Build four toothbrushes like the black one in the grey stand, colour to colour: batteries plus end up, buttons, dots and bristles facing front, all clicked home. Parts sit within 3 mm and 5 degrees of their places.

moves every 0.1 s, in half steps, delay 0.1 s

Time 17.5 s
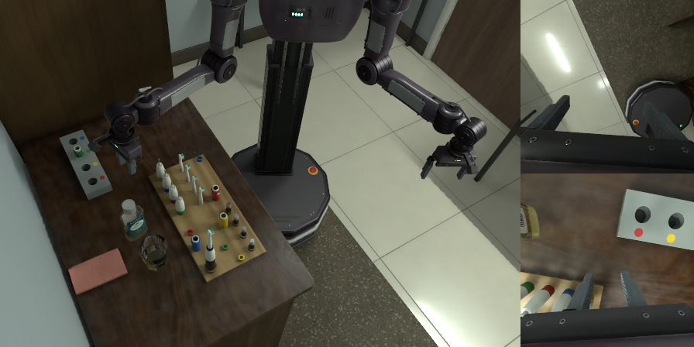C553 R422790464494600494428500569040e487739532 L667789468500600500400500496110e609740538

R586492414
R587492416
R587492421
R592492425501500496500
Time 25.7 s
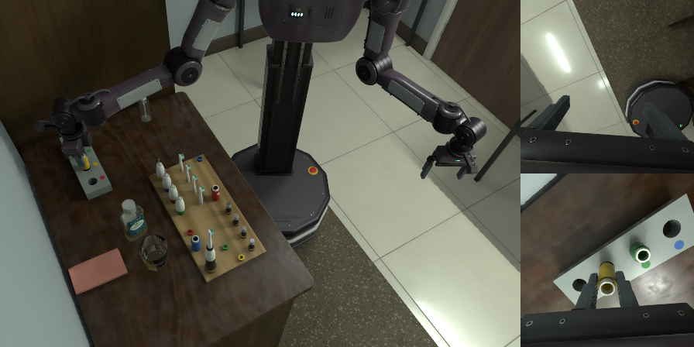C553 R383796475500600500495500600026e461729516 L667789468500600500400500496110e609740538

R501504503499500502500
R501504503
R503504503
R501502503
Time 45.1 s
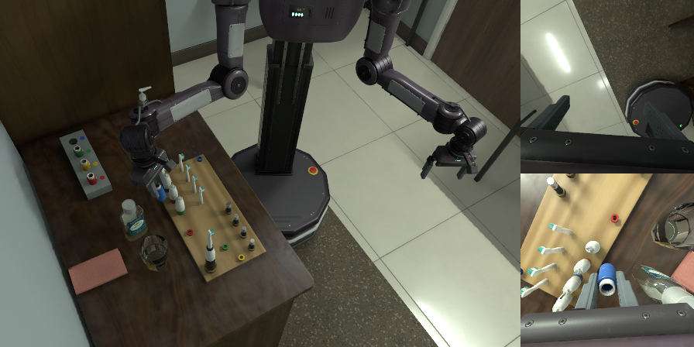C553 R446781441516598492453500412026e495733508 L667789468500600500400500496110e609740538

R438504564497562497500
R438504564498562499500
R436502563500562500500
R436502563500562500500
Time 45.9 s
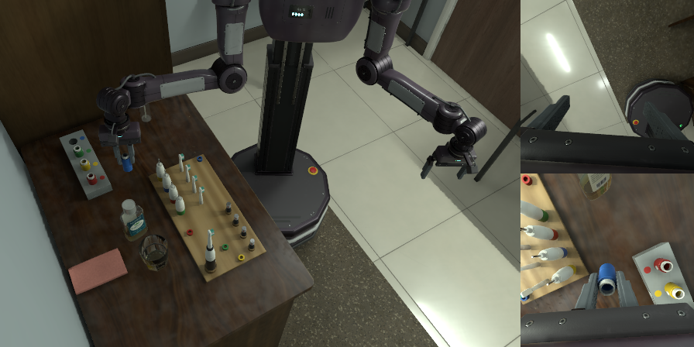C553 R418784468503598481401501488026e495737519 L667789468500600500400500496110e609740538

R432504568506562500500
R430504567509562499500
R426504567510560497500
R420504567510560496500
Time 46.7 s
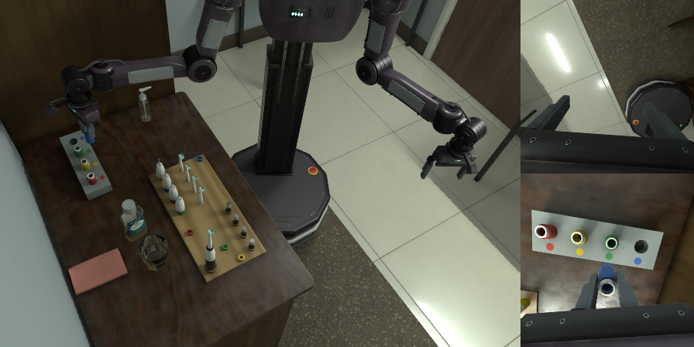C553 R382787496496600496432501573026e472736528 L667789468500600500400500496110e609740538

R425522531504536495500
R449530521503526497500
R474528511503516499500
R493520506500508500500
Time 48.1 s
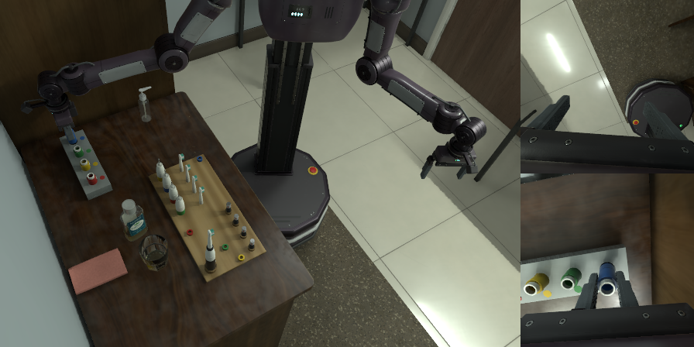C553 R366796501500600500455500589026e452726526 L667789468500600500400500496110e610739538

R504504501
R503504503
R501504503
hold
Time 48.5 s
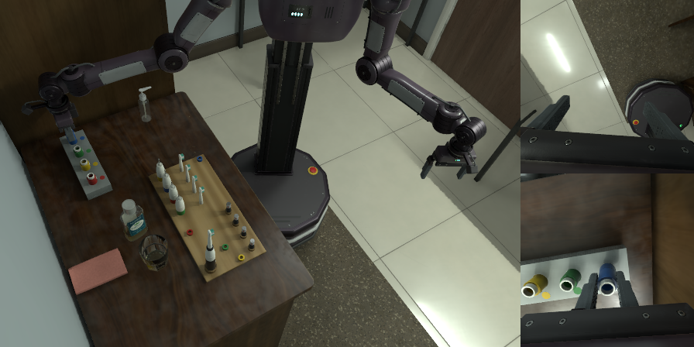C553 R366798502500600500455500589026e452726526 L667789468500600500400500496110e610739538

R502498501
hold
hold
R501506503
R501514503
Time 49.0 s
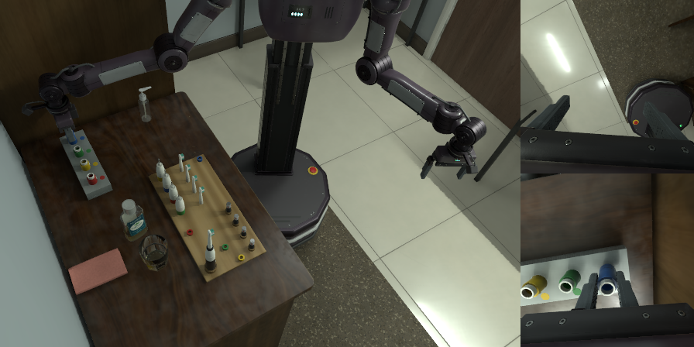C553 R366798501500600500455500589026e452726526 L667789468500600500400500496110e610739538

R502518501
R502518501
R501514503
R501506503499500502514
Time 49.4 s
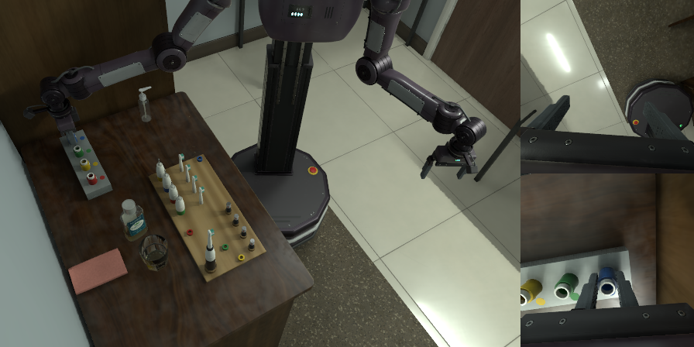C553 R366802501501600500455500589026e450725526 L667789468500600500400500496110e610739538

R502502501
hold
hold
hold
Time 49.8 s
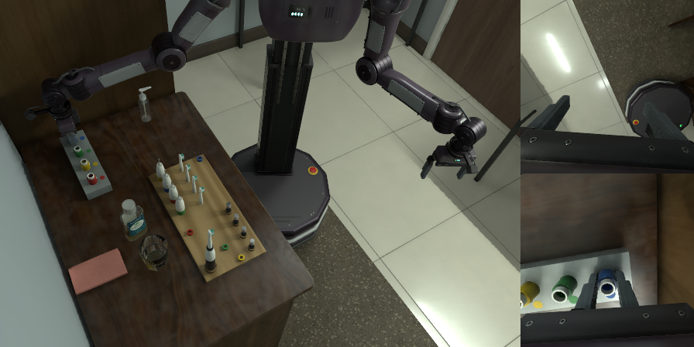C553 R366804502500600500455500589033e450725526 L667789469500600500400500496110e609739538

hold
R503496503
R512490507
R526484510
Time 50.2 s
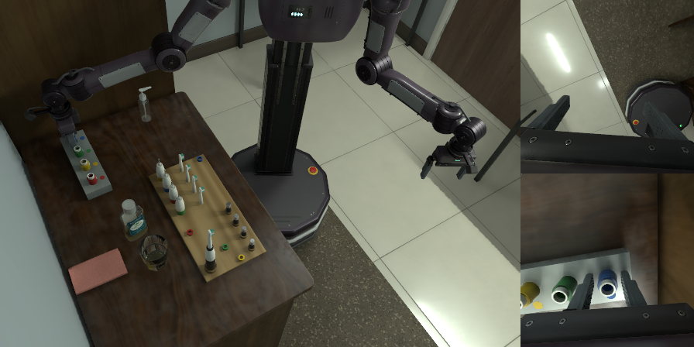C553 R366804501500600500455500589040e451725526 L667789468500600500400500496110e610739538

R543478504
R559476493500498500500
R573480467501494498500
R584486441501490498500
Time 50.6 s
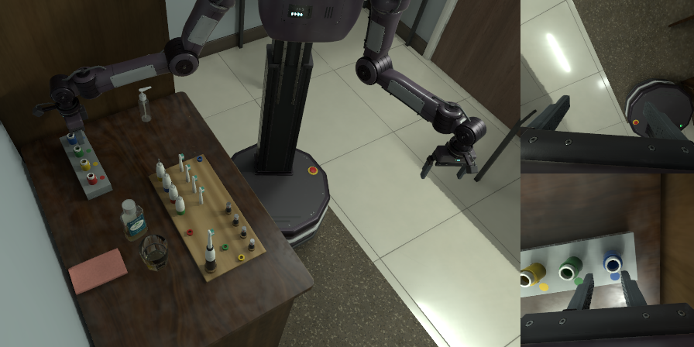C553 R375800502499600500454500589040e461731528 L667789469500600500400500496110e610739538

R590490426500488500500
R591492422500486500500
R591492422500486500500
R591490422500484500500
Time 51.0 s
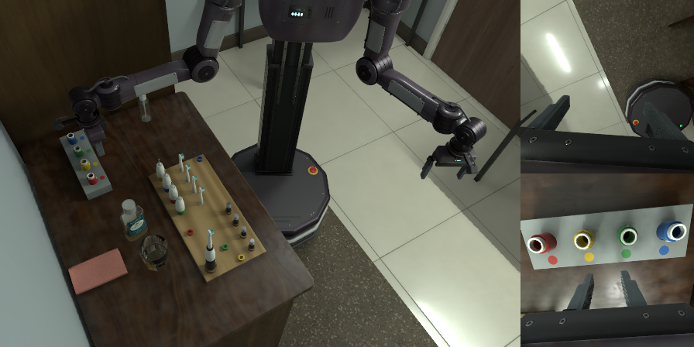C553 R394797487499600500447500585040e474737528 L667789468500600500400500496110e610739538

R591490422499484497500
R592492420499482497500
R592492420500482500500
R589490421500482500500
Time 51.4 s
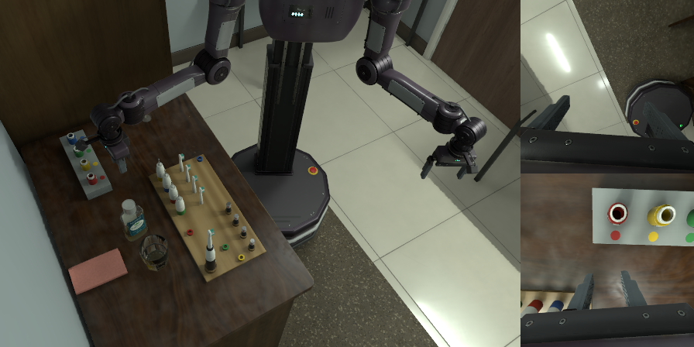C553 R414795469500600500436500577040e482738529 L667789469500600500400500496110e609739538

R589490421498480499500
R591492422498480499488
R591492422499480497500
R589490423501480498500
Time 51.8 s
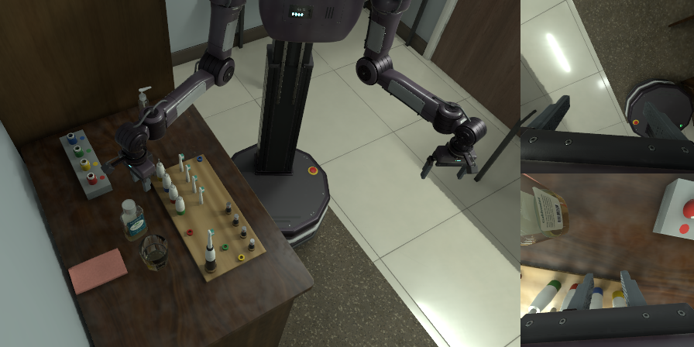C553 R434794451499600500426499567040e485738527 L667789468500600500400500496110e609740538

R590490424500480500500
R592490427498482499500
R596490431498482499500
R600490437498482499500
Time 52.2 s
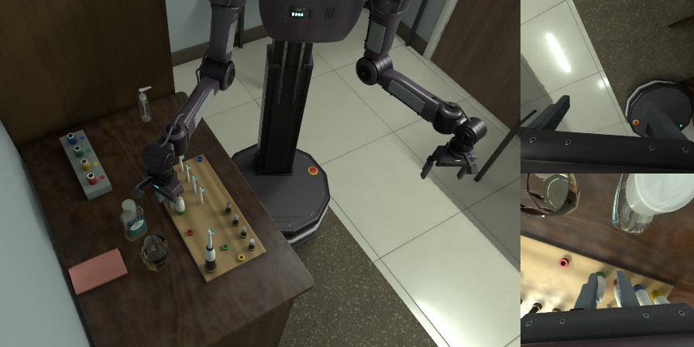C553 R455792434500600500417499555028e486737519 L667789468500600500400500496110e609740538

R606490445498482499500
R610490456500484500500
R614490472501484498500
R615492487499486497500
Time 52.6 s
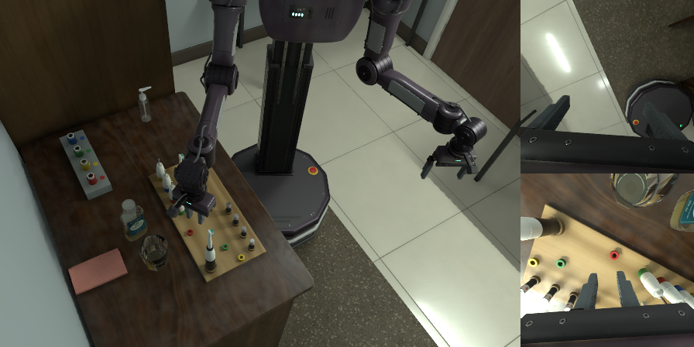C553 R478790422499600500410499544028e490735512 L667789468500600500400500496110e609740538

R610496499498488499500
R601504506498490499500
R579516508500492500500
R555526507501494498500
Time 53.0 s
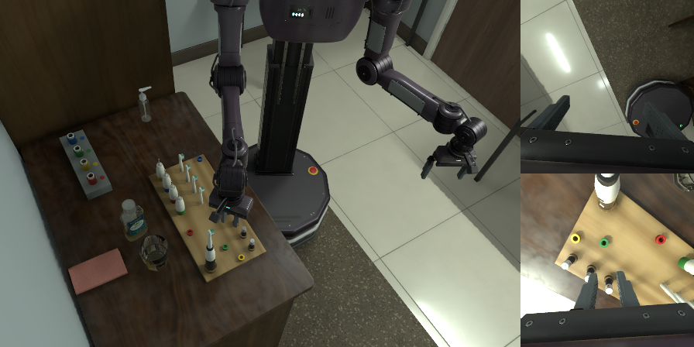C553 R502790421500600500406500535028e495735511 L667789469500600500400500496110e609740538

R529526503
R512520503498498499500
R501510503
hold
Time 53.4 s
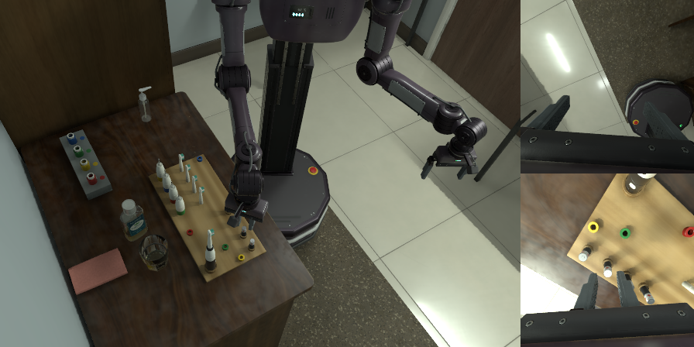C553 R511795421500600500405500532028e498734511 L667789468500600500400500496110e609740538

hold
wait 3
R497498501
hold
hold
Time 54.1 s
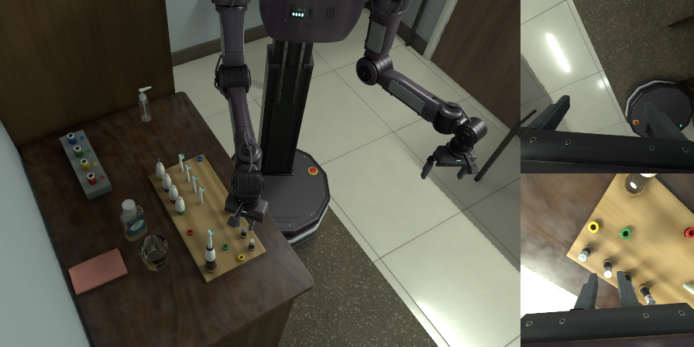C553 R510796421500600500405500532028e498735511 L667789468500600500400500496110e609740538

R497500501
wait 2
R497506503
R497512503
R499518504
R499518502
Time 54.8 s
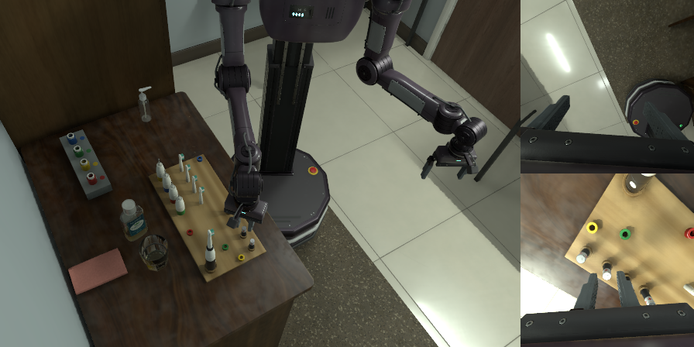C553 R510797421500600500405500532028e498734511 L667789468500600500400500496110e609740538

R499514502
R499508502500500500472
hold
hold
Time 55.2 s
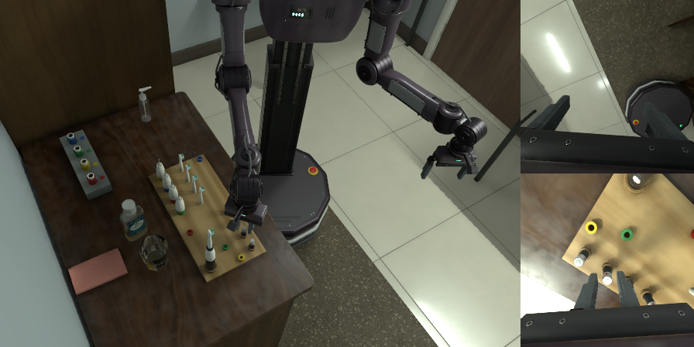C553 R510801421500600500405500532028e498734511 L667789468500600500400500496110e609740538

hold
hold
hold
R497498501
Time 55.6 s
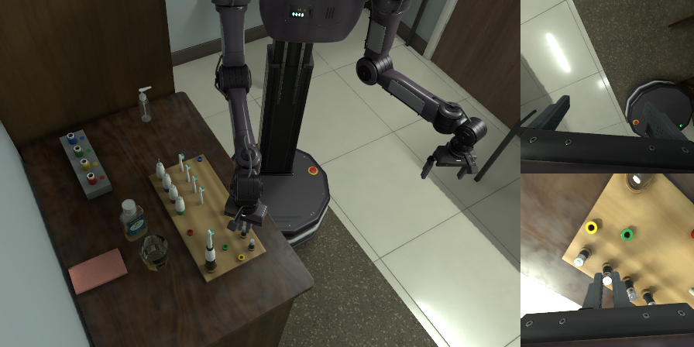C553 R510801421500600500405500532013e498734511 L667789468500600500400500496110e609740538

R497486503
R495472502
R478464500500504500500
R453464499500510500500
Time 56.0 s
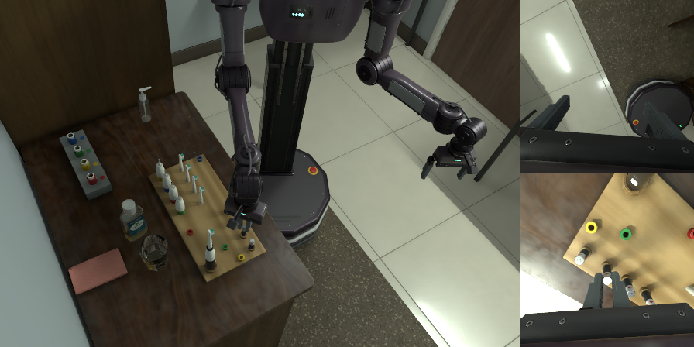C553 R510798421500600500405500532012e498735511 L667789468500600500400500496110e609740538

R422472495501520498500
R397482494501528498500
R382486498500534500500
R379488508499538502500
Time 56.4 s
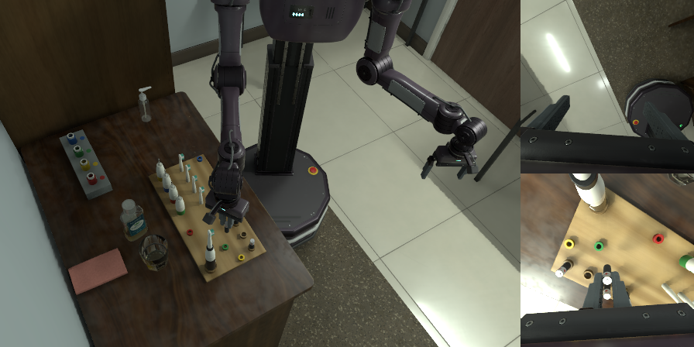C553 R494792420501600500411500545012e494734511 L667789469500600500400500496110e609740538

R379488523499542502500
R385488540500544500500
R389486553500548500500
R394486561502552501500
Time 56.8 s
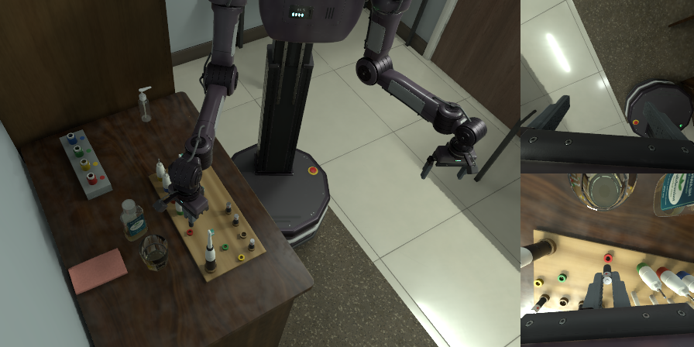C553 R468789424500600500429501570013e488735513 L667789468500600500400500496110e609740538

R398486567502552501500
R400488572500554500500
R403488576499556502500
R406486579502556501500
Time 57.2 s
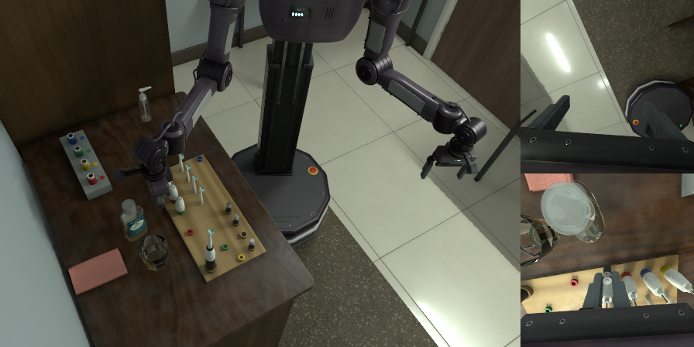C553 R445787438501600500463501593013e483737519 L667789469500600500400500496110e609740538

R406486579502556501500
R404486578502556501500
R407486577500556500500
R406488579500554500500
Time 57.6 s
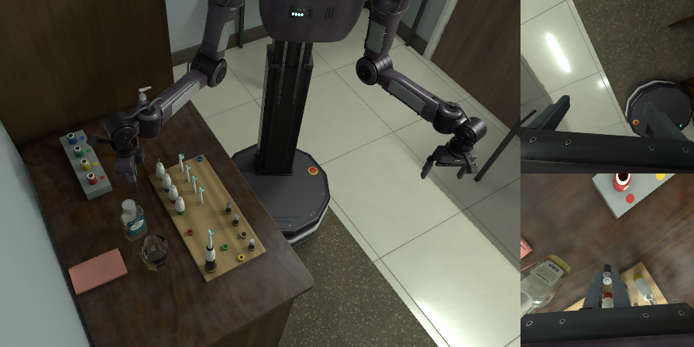C553 R424784455500600500505500600013e478737525 L667789469500600500400500496110e609740538

R406486579502554501500
R406486579501552503500
R406486579501550503500
R406486579500548500500
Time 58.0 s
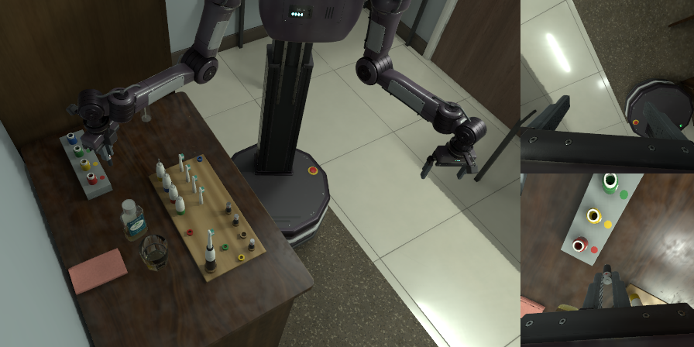C553 R403781472500600500545500589013e471735526 L667789468500600500400500496110e609740538

R407486577500544500500
R409488578502540501500
R412490575501536503500
R421498568499530502500
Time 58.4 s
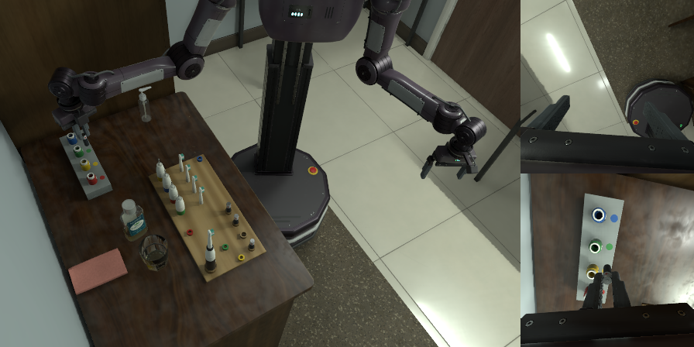C553 R382779489501600500573499569013e460731526 L667789468500600500400500496110e609740538

R440510554500522500500
R457520539502516501500
R476522523501510503500
R492518510
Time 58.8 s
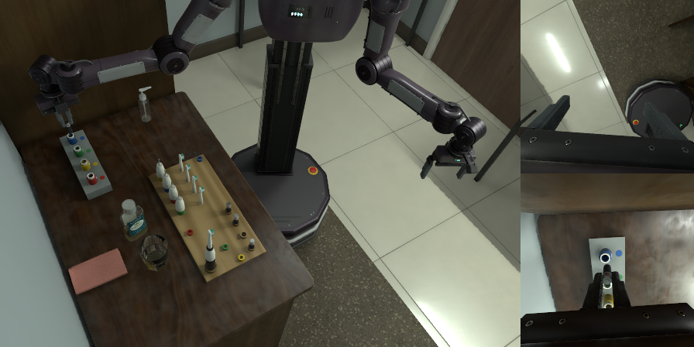C553 R367781501501600500584499554013e451725523 L666789469500600500400500496110e609739538

R500510504
hold
R502498501
hold
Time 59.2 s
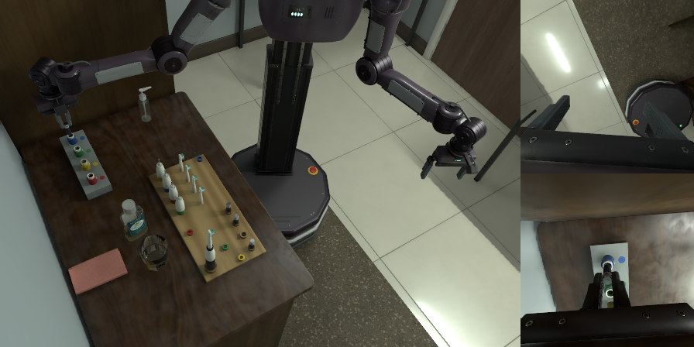C553 R366784502500600500585500553013e451725523 L667789468500600500400500496110e610739538

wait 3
R504496501
hold
R503498503
hold
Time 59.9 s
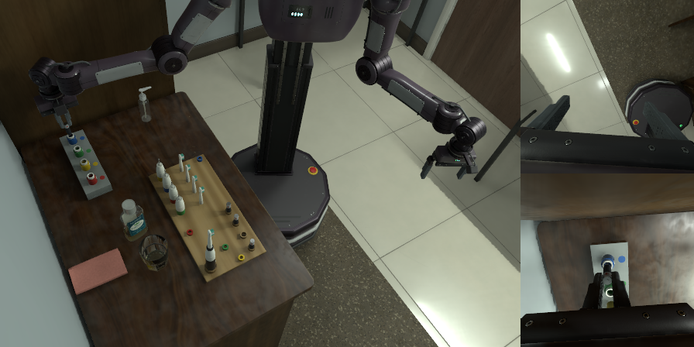C553 R366784502500600500585500553013e451725523 L667789468500600500400500496110e610739538

hold
R501502503
R501508503
R502508501
R504506501
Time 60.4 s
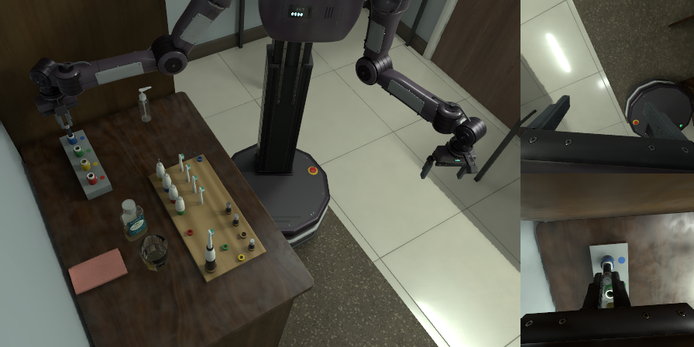C553 R366785502500600500585500553013e451725522 L667789468500600500400500496110e609739538

R504504501
R501504503
R501504503
R501502503
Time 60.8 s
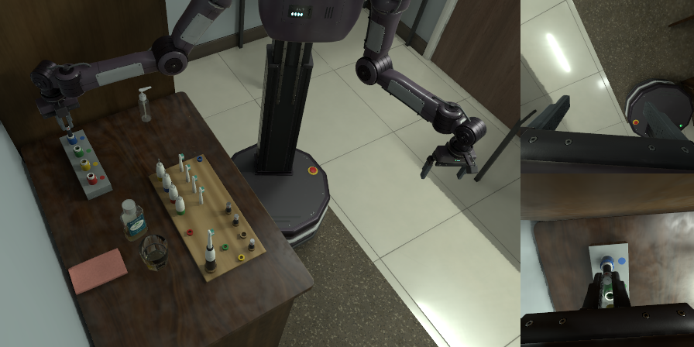C553 R366787502500600500585500553013e451725522 L667789468500600500400500496110e609739538

hold
hold
hold
R502506501
R502516501
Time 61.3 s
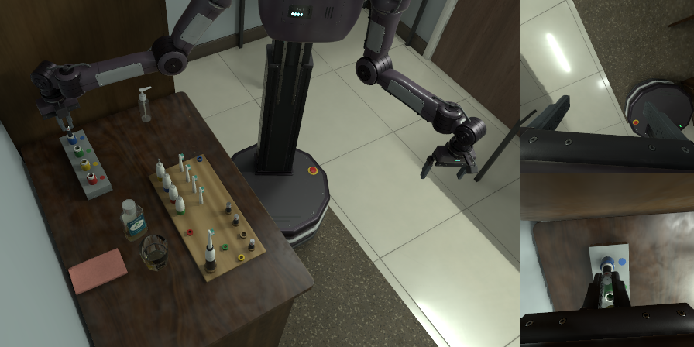C553 R366787502500600500585500553013e451725522 L667789468500600500400500496110e609739538

R502520501
R501522503
R501522503
R501518503
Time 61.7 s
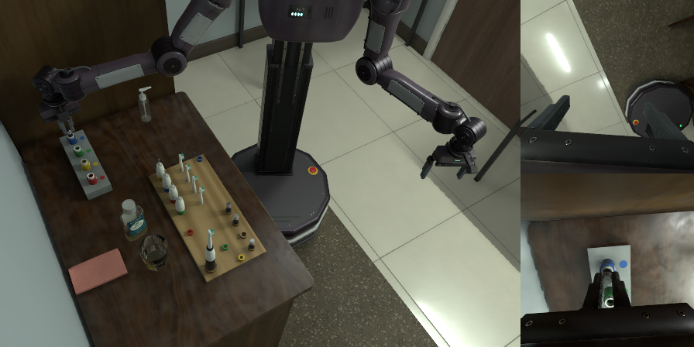C553 R366792502500600500585500553013e451724520 L667789468500600500400500496110e609739538

R502512501
R502508501500502500515
hold
hold
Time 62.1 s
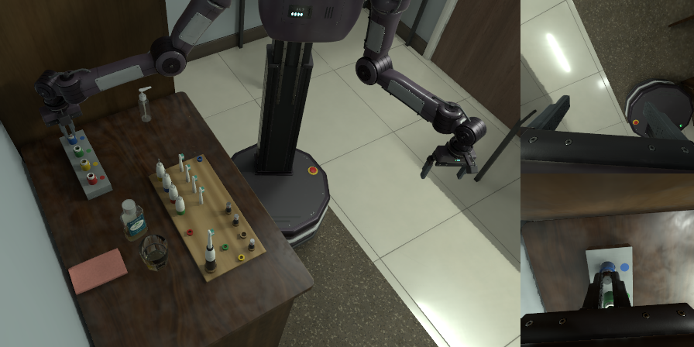C553 R366795502500600500585500552013e451723520 L667789468500600500400500496110e609739538

hold
hold
hold
R503494503
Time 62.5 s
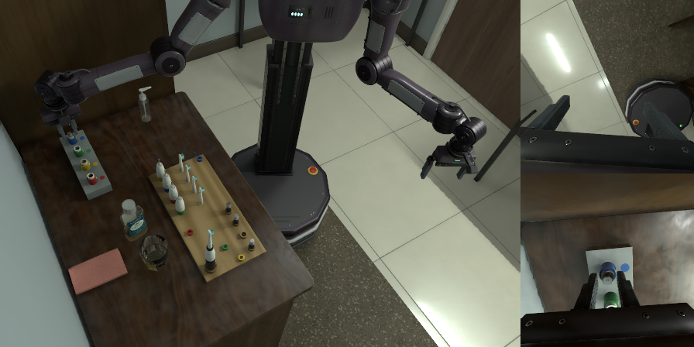C553 R366796502500600500586500552028e450723520 L667789468500600500400500496110e609740538

R506484502
R510472502499498502500
R533468498500494500500
R563470493498492499500
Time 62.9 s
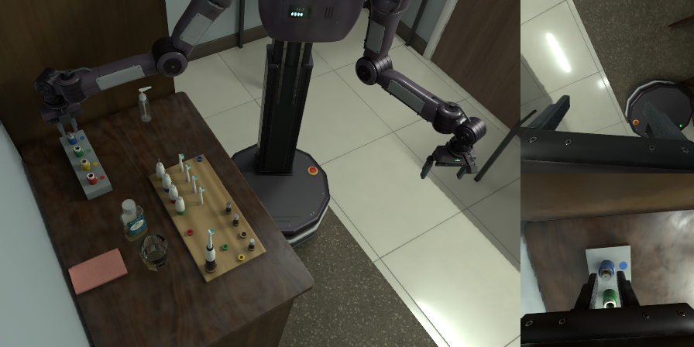C553 R367793502500600500585500552028e452725521 L667789468500600500400500496110e609739538

R592478489500486500500
R617488486500480500500
R629492484501476498500
R629492484501474498500
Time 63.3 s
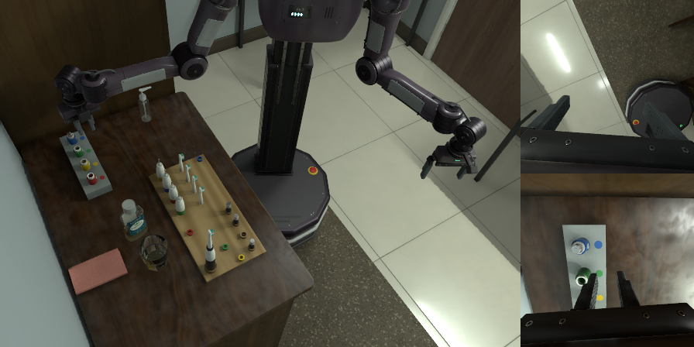C553 R385788499499600500579501561028e468734529 L667789468500600500400500496110e610740538

R627494484499470497500
R628494482499470497500e581512560
R626492475501468498500
R624492470501466498500
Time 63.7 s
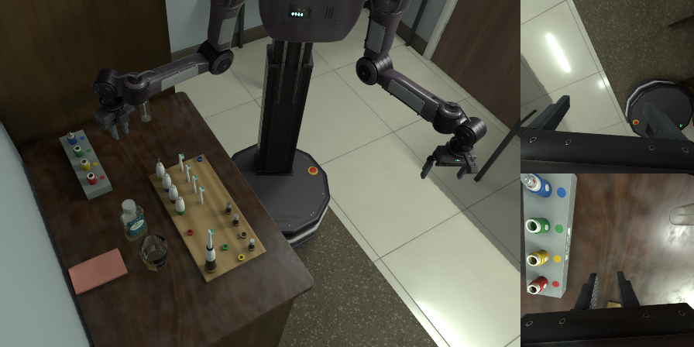C553 R413786496500600500564500577028e486739543 L667789469500600500400500496110e610740538

R622492463499464497500
R619492455498464499500
R614492446500466500500
R611494438501466498500
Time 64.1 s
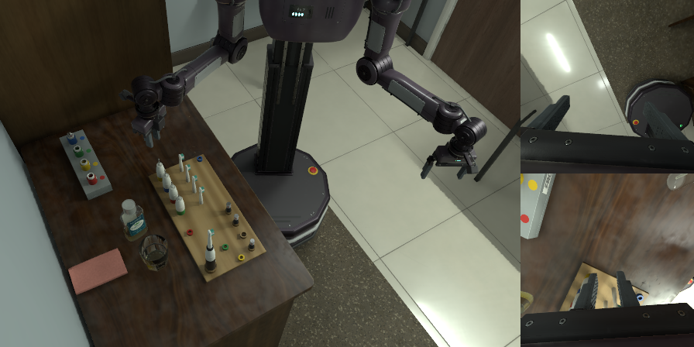C553 R440785487499600500542501591028e494738555 L667789469500600500400500496110e610740538

R606494433501464498500
R603492425499464497500
R598492421498466499500
R595494417500468500500
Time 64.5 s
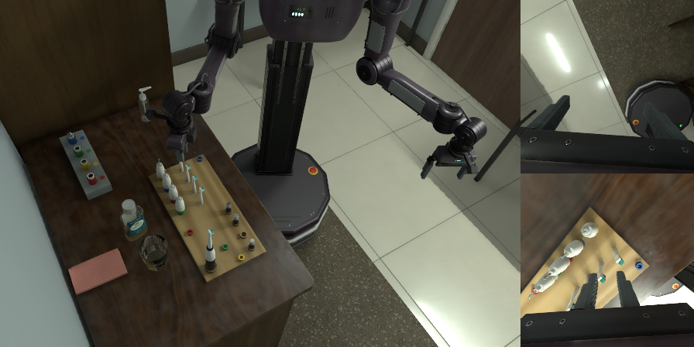C553 R464783473500600500517500599028e488738556 L667789468500600500400500496110e610740538

R594498415500470500500
R592504414499472497500
R585518422499476497500
R577530430498480499500
